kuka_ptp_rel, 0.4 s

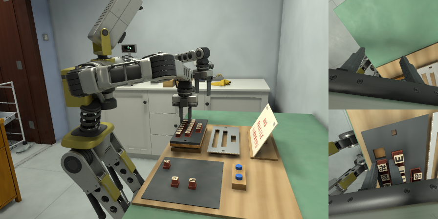R joints 99 3 -105 91 -81 76 0, 387 60 77, 0 0 -100, 100 -8 0, 26. L joints 86 60 -75 96 89 -102 80, 455 323 153, 0 0 -100, 70 -71 0, 80. Torso joints 377. Base. Camera 505 -1027 448, -19 94 -28, 98 18 -5

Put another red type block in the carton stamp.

R: PTP_REL {A1 2.14, A2 1.60, A3 1.75, A4 1.60, A5 1.75, A6 1.87, A7 -0.14}
